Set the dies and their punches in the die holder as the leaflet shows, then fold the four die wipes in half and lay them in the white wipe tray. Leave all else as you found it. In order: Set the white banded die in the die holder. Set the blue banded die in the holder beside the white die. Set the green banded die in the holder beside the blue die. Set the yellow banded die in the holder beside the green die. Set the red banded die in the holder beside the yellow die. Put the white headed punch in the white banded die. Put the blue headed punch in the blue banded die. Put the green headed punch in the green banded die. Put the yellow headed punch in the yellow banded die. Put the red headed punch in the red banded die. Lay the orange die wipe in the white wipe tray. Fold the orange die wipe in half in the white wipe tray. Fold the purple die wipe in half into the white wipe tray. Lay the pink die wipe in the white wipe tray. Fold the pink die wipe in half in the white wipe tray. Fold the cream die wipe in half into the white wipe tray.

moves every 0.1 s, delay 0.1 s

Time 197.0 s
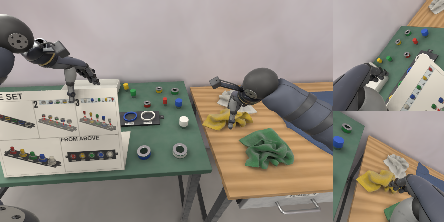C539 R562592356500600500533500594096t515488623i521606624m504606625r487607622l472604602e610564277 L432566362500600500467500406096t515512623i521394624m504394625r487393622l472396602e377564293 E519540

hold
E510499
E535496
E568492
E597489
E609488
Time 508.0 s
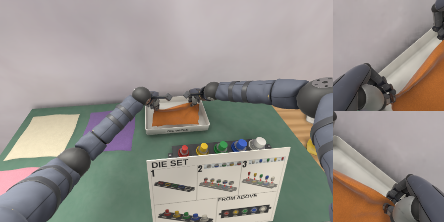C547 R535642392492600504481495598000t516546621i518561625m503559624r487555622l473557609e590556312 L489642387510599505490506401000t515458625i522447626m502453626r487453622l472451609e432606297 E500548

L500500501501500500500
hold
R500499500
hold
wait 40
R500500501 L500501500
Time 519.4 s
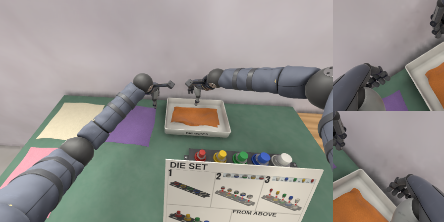C547 R537630394493600502478497598073t515503625i521591625m504591625r487591622l473592608e590548312 L489631390507600503494503400072t515497624i521409625m504409625r487409622l472408608e434601303 E500548

R500500500
hold
hold
hold
hold
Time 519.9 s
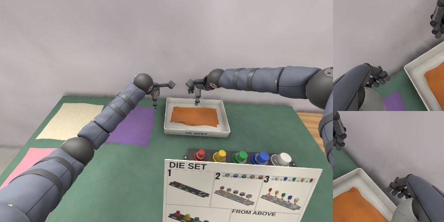C547 R537630394493600502478497597073t515503625i521591625m504591625r487591622l473592608e591548312 L489631390507600503495503400072t515497624i521409625m504409625r487409622l472408608e435601303 E500548

R498500498 L498500499
R493500497t500501500i500499500r500499500 L493500498i500501500r500501500
R487499494500501500500t500500499 L487500495500501500500
R482499490500502500500t500501500l499500500 L482500493500502500500t500498500l500499500
R476500486500503500500m500499500 L476500490500503500500t500499500m500501500
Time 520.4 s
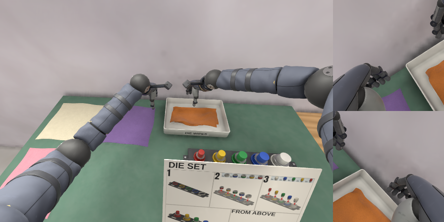C547 R532630391493600502479497598072t515504624i521590625m504591625r487591622l473592608e589548312 L484631388507600503493503400072t515497624i521410625m504409625r487409622l472408608e430602301 E500548

R471500484500503500500t500502500m500499500r500499500 L470499489500503500500t500498500r500501500l500501500
R468500483500503500500t500501500i500499500m500498500l500501500e486497505 L468499488499503500500t500499500i500501500m500502500l500501500
R468500483500503500500m500499500 L468499488499503500500t500498500m500501500r500501500
R468500483500502500500i500499500m500499500 L468500488500503500500t500499500m500501500
R469500483499502500500t500501500r500499500l500499500 L469500488500503500500t500499500r500501500l500501501
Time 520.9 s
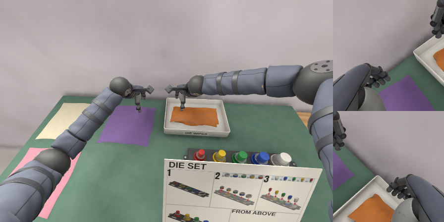C547 R515630383493600502485497599069t515505624i521589625m504589625r487590622l472591609e582548315 L467630382507600502487503401069t515495624i521411625m504411625r487410622l472409608e415604293 E500548

R469500483499503500500i500499500m500499500l500499500 L469500488499503500500i500501500m500501500l500502501
R469501483500503500500r500498500e480500505 L469499489499503500500t500499500r500501500l500501501
R468501484500503500500i500499500m500499500r500499500e477499505 L468500490500503500500i500502500m500501500r500501500
R468501486500503500500i500499500m500499500 L468501490500503500500m500501500
R467502487500502500500l500499501 L467502491
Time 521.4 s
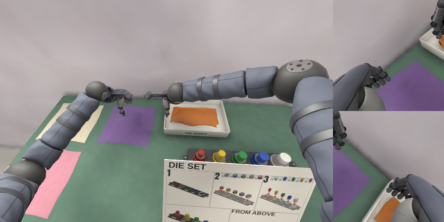C547 R498631374493600502491497600067t515506624i521588625m504588625r487588622l472590609e571549318 L449631376507600502482503402067t515494624i521412625m504412625r487411622l473411609e401603285 E500548

R467502489500502500500t500501500 L466502492500502500500m500501500r500501500
R467503490i500499500e470504503 L466503493
R467503491500501500500 L467504494500501500500
R472502493 L472503495500501500500
R478503494500501500500l500501500 L478502496
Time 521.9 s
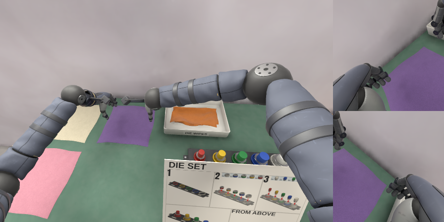C547 R480632369493600502493497600066t515506624i521587625m504588625r487588622l472589609e556552319 L432632373507600502479503402066t515494624i521413625m504412625r487412622l473411609e391600277 E500548

R486502496 L486501497500501500500
R492501498 L492501498
R497500499
hold
hold
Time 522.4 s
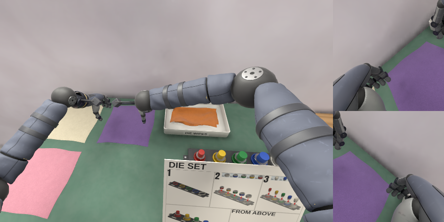C547 R475633368493600502494497600066t515507624i521587625m504588625r487588622l472589609e552554319 L427633372507600502478503402066t515494624i521413625m504412625r487412622l473411609e389599274 E500548

hold
R500501501 L500501501
R500503501m500499500r500499500 L500503501l500499500
R500507502 L501507502
R500510503 L501511504m500501500
R500514504 L500514506
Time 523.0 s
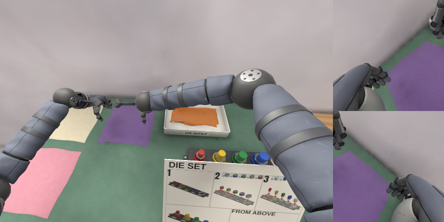C547 R475636369493600502494497600066t515507624i521587625m504587625r487588622l472589609e551556319 L427636373507600501478503402066t515494624i521413625m504413625r487412622l472410609e390600275 E500548

R501517505501501500500e499520498 L501516507
R500517505e500526497 L501518507
R500517506t500502500i500499500r500499500l500499500e500526496 L501518507500500500500t500498500i500501500r500501500l500501500
R501517506t500501500m500499500l500501500e498525496 L501517507t500499500
R501518505e499524495 L500517507
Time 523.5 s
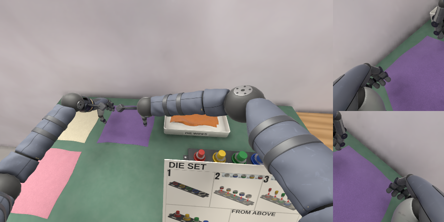C547 R476645372493600503495497600064t515508624i521587625m504587625r487587622l473587610e550568317 L427645377507600501478503403064t515493624i521413625m504413625r487413622l473411609e394603277 E500548

R500518505l499504499e497524494 L500518507
R500518504e497524493 L501518505
R500518503l500501500e497523492 L501518504
R500518502e496521492 L501519502
R500516501l500499500e496517493 L500516501
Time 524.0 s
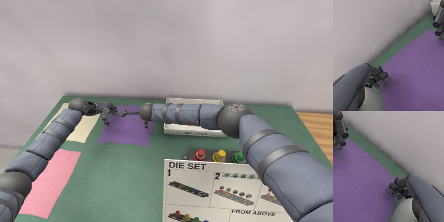C547 R476655374493600503495497600064t515508624i521586625m504586625r487587622l472590609e548581313 L428655380507600501478503403064t515493624i521414625m504413625r487413622l472411609e398605279 E500548

R501513501l500499500e497512495 L500512501
R501508501e498510496 L500508500
R500504500e499509496 L500504500
R500502500 L500501500
L500500500
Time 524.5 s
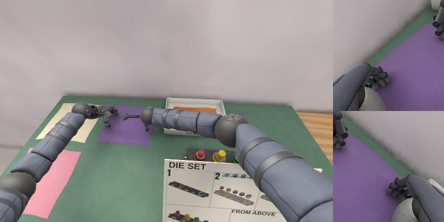C547 R476660375493600503495497600064t515508624i521586625m504586625r487587622l472589609e548586311 L428660380507600501478503403064t515493624i521414625m504413625r487413622l472411609e399606279 E500548

hold
R500500499
hold
R500502500 L500501500
R500504500 L500502500
R500505500
R500507500 L500503500
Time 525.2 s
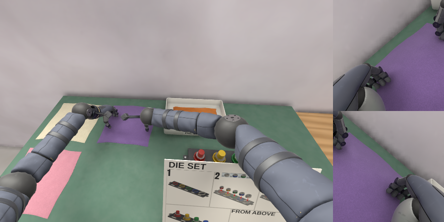C547 R476660375493600503495497600064t515507624i521586625m504586625r487587622l472589609e547586311 L427660380507600501478503402064t515493624i521414625m504413625r487413622l472411609e399607279 E500548

hold
L500504500
R500506500
Rt500503501i500497500m500497500r500497500l500497500 Lt500498500i500503500m500503500r500503500l500503500
R500505500t501510500i500495500r500494500l500494500 L500505500t500493500i500504500m500502500r500506500l500506500
Rt501520499i500491500m500495500 Lt500498500i500502500m500503500r500502500l500502500
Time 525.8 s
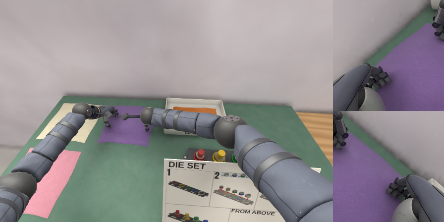C547 R475660375493600502494497600063t514508624i521585625m504585625r487585622l472587609e547586311 L427660381507600501478503402062t515492624i521415625m504415625r487414622l473413609e399607280 E500548

Rt502527496i500488499m500494499r500496500l500497500 Lt501490500i500504500r500505500l500504500
Rt503529496i500488499m500492499r500496500l500497500 L500504501500500499500t501481498i499508499m500505499
Rt502523496i500491499m500492499r500494500l500494500 Lt502470496i499514499m500508499r500504500l500504500
R501505502t501508499m500492500r500491500l500491500 L500505502t502468494i499514498m500509498r500504500l500503500
R501505500t499498501i500497500m500492500r500490500l500491500 Lt502479496i500509499m500507499r500506500l500506500
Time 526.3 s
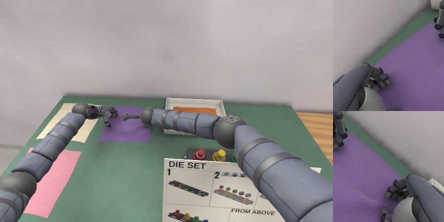C547 R475660375493600503494496600022t516536621i521570624m504578624r487577622l472579609e547586311 L428660380507600501478502402036t515475623i520427625m504421625r487421622l472419609e400607280 E500548

Rt499494502i500499500l500493500 L500503500t499517503i501492501m500499501r500499500l500499500
R501506498t499493502i500501501r500495500l500495500 Lt498526505i501487502m500495502r500496500l500495500
R500500500500500500500 L500500500m500494502l500494500
Rm500495500r500498500l500498500 Lt499518501m500494501
Rt500498501i500499500m500496500r500498500l500498500 Lt500514501m500498501
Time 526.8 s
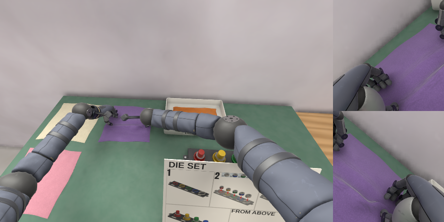C547 R475660375493600504494495600025t515531623i521569625m504572624r487567622l472569609e547586311 L428660381508600502478503402046t515480624i521420626m504419626r487419622l472417609e400606279 E500548

Ri500498500 Lt500513500m500501500
Rr500498500l500498500
Li500501500m500503499r500501500l500501500
R500502500t500497501r500501500l501500500 L500503499t500503500m500501499r500502500l500502500
R500504500t499494501i500502500m500501501r500504500l500504500 L500504499t500493500i500503499m500502499r500505500l500506500
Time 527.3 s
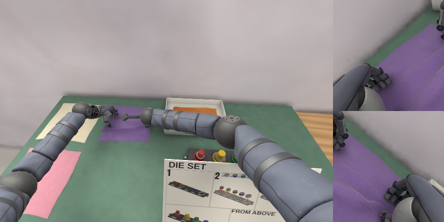C547 R475660375493600504494496600022t516531623i521568625m504569625r487565622l472567609e547586311 L428660381508600501478503402054t515489624i521420626m504420625r487420622l472418609e400606280 E500548

R500505500t499492501i500503500m500502501r500506500l500506500 Lt501486499i500506499m500502500r500505500
R499506500t499491501r500505500l500506500 Lt501482498i500507499m500503500
Rt499489502 L500505501t500499500i500498500m500499500r500497500l500496500
Rt499488502
Rt499487502m500503501 Lt499506501m500498501
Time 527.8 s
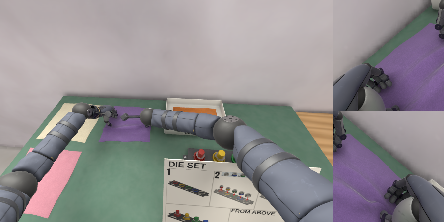C547 R475660376493600504494495600025t515530623i521571625m504569625r487571622l472574609e546587311 L428660381508600501478503402046t515483624i521423625m504421625r487422622l472419609e400607280 E500548

R500506499t500486502 Lt500506501
Rt500485503 Lt500505501
Rt500484503m500504501 Lt500505501
Rt499482503
R500506498t499481502 Lt500502500i500502500m500502499r500502500l500502500
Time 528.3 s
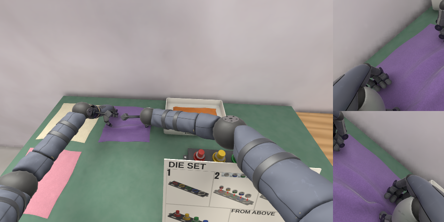C547 R475660376493600504494495600028t516528624i521571625m504572625r487571622l473574609e546586311 L428660381508600501478503402049t515484625i521421625m504420626r487420622l472418609e400606280 E500548

Rt499481502 Lt500495499r500506500l500506500
Rt499480502m500499500 L500506498t501488498i500506500m500504499
Rt499480502 Lt501483497i500508499m500504499l500504500
Rt499479501 L500505500t500501501i500501501m500502501r500499500l500499500
Rm500499500 Lt500492499i500503500m500502500r500503500l500503500
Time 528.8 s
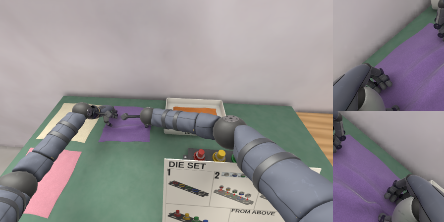C547 R475660376493600504494495600032t515524625i521571625m504572626r487571622l473574609e546586311 L428660381507600501478502402037t515479623i521428625m504424625r487426622l472423609e400607280 E500548

Rt499481501 Lt501484497i500507499m500505499r500504500l500504500
R500507498 Lt502476494i499512497m500506498l500505500
L500504501t502473493i499511498m500507499r500503500l500504500
Lt502480494i499510498m500508499r500504500l500504500
Rt499484500 Lt498518505i501492502m500500502r500498500l500499500
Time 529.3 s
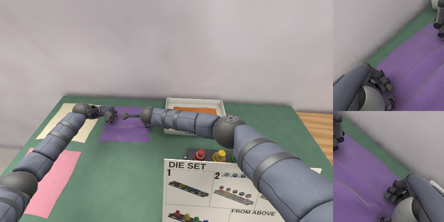C547 R475660376493600504494496600035t515521625i521571625m504571626r487571622l473574609e546586311 L428660381508600501478503402004t517454618i520440623m504431624r487431622l472429609e400607280 E500548

R501507496t499485500 Lm500498502
R500500500 L500500500
Rt498487500 Li500496501m500497502
Rt499494500 Lt500507502
Rt500510500 Lt500507501
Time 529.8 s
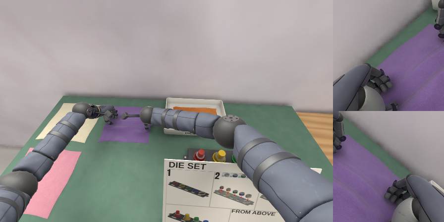C547 R475659376493600504494496600048t514508625i521571625m504571626r487571622l473574609e546586311 L428660381508600501478503402029t515474624i521429625m504430625r487429622l472427609e400606280 E500548

Rt501513500 Lm500497501
R500501500t501514499 Lt499507501
R500503501t501507499i500499500m500499500l500499500 L500504499
R500504501t501514497i500492499m500494499r500492500l500492500 Lt499506501
R500505501t502522495i499488498m500492498 L500505499m499499500
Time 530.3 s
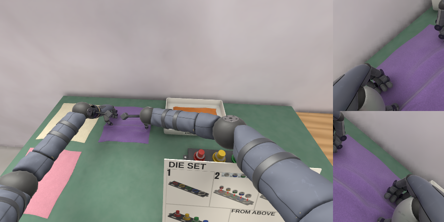C547 R475660376493600504494496600036t514519624i521569625m504570625r487570622l472572609e546586311 L428660381508600502478503402033t515477624i521429625m504428626r487429622l472427609e400606280 E500548

hold
Rt501513498i500495499m500496499r500496500l500496500 L500506500
Rt500500501r500496500l500495500
R500503501t499494502i500500501m500499501r500495500l500495500 Lt500505500
R500504501t499494502m500499501l500496500 Lm501500500
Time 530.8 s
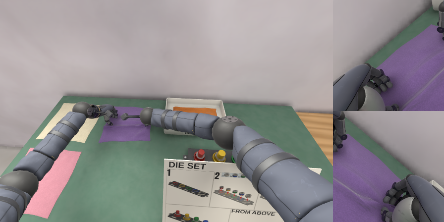C547 R475660377493600504494495600010t516536622i521560624m504562624r487561622l472562609e545587310 L428660382508600501478503402034t515478624i521429625m503428626r487429622l472427609e400606280 E500548

Rt499494502i500501501m500499501r500496499l500497500 L499505499
R500505499t499494502r500496499 Lm501501500
R500505499l500498500
Rm500500501r500497500
Rt499494502
hold
Rm500500501l500499500 Li500499500r500499500l501498500
Rr500500499l500501500
R500504499t499493502i500503501m500503501r500505500l500505500 L500504499t499505501m500500499l500499500
R500502499i500506501m500506501r500509500l500507500e501505498 L500502499
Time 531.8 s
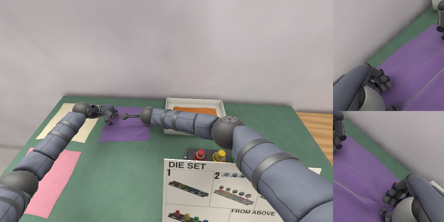C547 R475660377493600505494495600011t516534623i521561625m504560624r487557621l472559609e545587310 L428660382508600501478503402035t515478624i521428625m504428625r487428622l473426609e400606280 E500548

R500499499499500500500t499495502i500503501m500504501r500507500l500507500 L499499499i500501500
R500495499t499491502i500504500m500507501r500507500l500508500 L499495499t500502500
R500491499499500500500t499492501 L500491499r500501500l500501500
R499489499499500500500t500496500m500503500 L500489498t501494499i500501499r500506500l500505500
R499488500499500500500t500501500i500500499m500499500r501500500l501500500 L500489497t501489498i500504499m500501500
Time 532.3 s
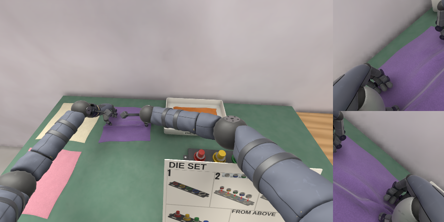C547 R475657376493600503494497600027t515525625i521567626m504568626r487567622l472569609e547586311 L428657381508600501478503402036t515479624i521429625m504428625r487429622l472427609e399606279 E500548

R500491499499500500500t500502500i501500500m500499500 L500492495t500496500i500502500m500500501
R500494498i500499500m500498500r500499500l500499500 L499495492t501491499i500505500m500502500l500502500
R499497498m500499500 L499498490t500501500i500499500m499500500r500496500l500497500
R500498498t500501500 L499498489t500503501i500499501m500501500r500496500
R499498497 L500499490m500501500r500497500
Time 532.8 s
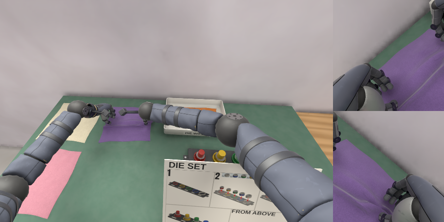C547 R475654375493600502494498600024t515527625i521566625m504566625r487566622l472568609e548585311 L427654376507600501478503402027t516473624i521432625m504429625r487431622l472429609e395606275 E500548

L500500492
R500499499 L499500495m500501500
L499500497
L500500498
hold
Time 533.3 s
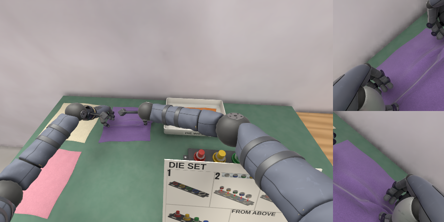C547 R474653375493600502494498600023t515528625i521566625m504566625r487566622l472568609e548585311 L427654373508600501478503402030t515476625i521431626m504431625r487430622l472428609e394606273 E500548

hold
hold
R500500499e499492503
Re497483507
Re496479508
R500500500e494478508
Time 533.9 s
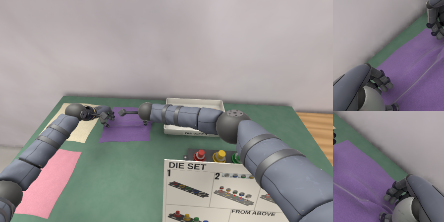C547 R474654375493600502494498600023t515528625i521566625m504566625r487566622l472568609e547579314 L427654373508600501478503402030t515476625i521431626m504431625r487430622l472428609e394606273 E500548

Re492477507
Re491477505
Re490478504
Re488478503
Re489483502
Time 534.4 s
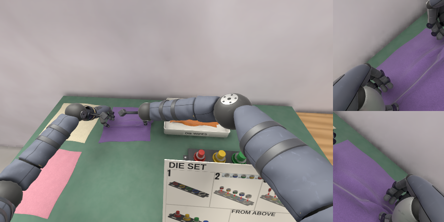C547 R474654375493600502494498600023t515528625i521566625m504566625r487566622l472568609e542567316 L427654373508600501478503402030t515476625i521431626m504431625r487430622l472428609e394606273 E500548

hold
R501500500
L501499500500500501500
hold
hold
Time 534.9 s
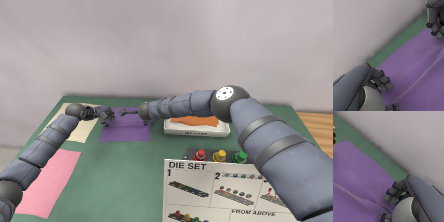C547 R474653375493600502494498600023t515528625i521566625m504566625r487566622l472568609e541565317 L427654373507600501478503402030t515476625i521431626m504431625r487430622l472428609e394606273 E500548

R499500500
R498500499500499500500m500499500l500499500e500504500 L499500500500500499500l501501500
R496500498500497500500e504506499 L498500499500499498500
R494500498501496501500t500502500r500499500e504507499 L498500499500499498500
R492500498501496501500t500501500i500499500e500507499 L498500499500499498500
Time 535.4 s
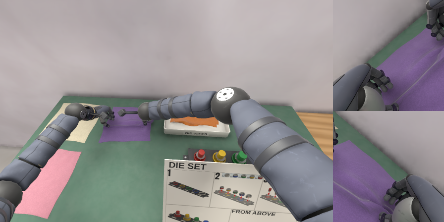C547 R473653374493600502491498600023t515528625i521566625m504565625r487566622l472568609e542567316 L427654373509600501479503402030t515476625i521431626m504431625r487430622l473428609e394606273 E500548

R490499498501494501500t500502500r500498500l500499500e500506499 L497500499500498497500t500499499r500501500
R489500497501493502500m500499500r500499500e501506499 L497500499500498497500
R490501497501494502500i500499500e500507499 L497501499499499497500t500499500
R492503498501496501500e498510498 L497503499
R493506499e496512496 L497505499500500499500
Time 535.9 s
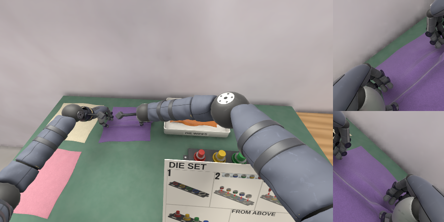C547 R468654373490599503481495598019t515530625i521565625m504564625r487565622l472567609e542571315 L425654373514599500481503402029t515475624i521431626m504431625r487431622l473429609e393606272 E500548

R496509499t500499500e496513496 L498508498
R498510499e497512496 L499510499
R500510500e499512496 L500509500
R501507500e500510497 L500506500
R501505500e501508497 L500504500
